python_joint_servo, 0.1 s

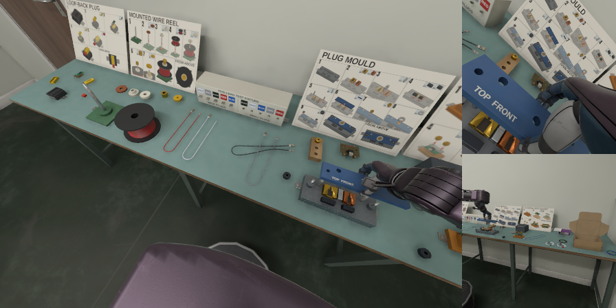R joints 87 71 -105 129 42 -61 73, 448 -234 144, 0 0 -100, 100 0 0, 48, tips 13 9 105, 20 70 106, 6 70 106, -8 35 47, -18 35 43. Torso joints 692. Base. Camera 117 24 601, 50 22 -83, 40 -92 0
arm.servo_j([1.517, 1.239, -1.831, 2.243, 0.725, -1.073, 1.266])
arm.gripper.move(0.048)
arm.move_thumb(0.013, 0.009, 0.105)
arm.move_index(0.020, 0.070, 0.106)
arm.move_middle(0.006, 0.070, 0.106)
arm.move_ring(-0.008, 0.035, 0.047)
arm.move_little(-0.018, 0.035, 0.043)
torso.move(0.692)
base.move(0.000, 0.000, 0.000)

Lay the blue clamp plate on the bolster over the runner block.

arm.servo_j([1.419, 1.184, -1.847, 2.215, 0.599, -1.053, 1.358])
arm.gripper.move(0.033)
arm.move_thumb(0.015, 0.042, 0.097)
arm.move_index(0.019, 0.053, 0.103)
arm.move_middle(0.004, 0.052, 0.101)
arm.move_ring(-0.008, 0.036, 0.047)
arm.move_little(-0.018, 0.034, 0.044)
